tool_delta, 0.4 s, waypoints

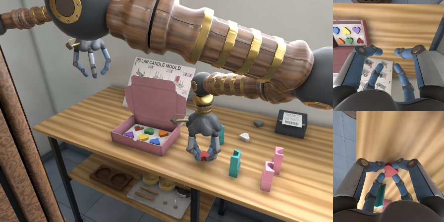R 121 580 726, 3 99 -10, 81 3 59, 36, tips 0 -27 178, 27 0 179, 0 29 178, -27 0 178. L -352 341 1059, 0 100 0, -96 -1 -30, 53, tips 0 36 179, 36 0 179, 0 -36 178, -37 0 179. Base. Camera 1425, -2 47 88, 100 4 0

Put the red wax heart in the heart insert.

R562478458493504448485t500509496i486500494m500486494r513500494 L500500500500500500501t500500500i500500500m500500501r500500500 B500500500
